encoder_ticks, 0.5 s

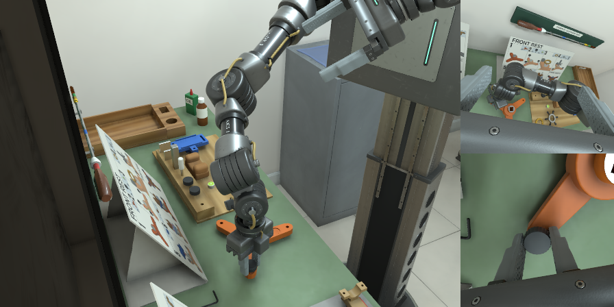R joints 63 4 -85 56 -76 -24 48, 542 -67 44, 0 1 -100, -100 0 0, 31. L joints 113 32 -70 129 -67 -9 -12, 482 27 590, 51 -65 -56, -57 -74 34, 110. Torso joints 920. Base. Camera 1062 406 843, -58 -59 -56, -71 71 -2
2763,2090,1086,2682,1180,1778,2591,31,3331,2411,1255,3516,1287,1950,1917,110,920,0,0,2048

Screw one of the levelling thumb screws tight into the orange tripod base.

2761,2089,1087,2683,1181,1770,3335,20,3330,2411,1255,3516,1287,1949,1916,110,921,0,0,2048
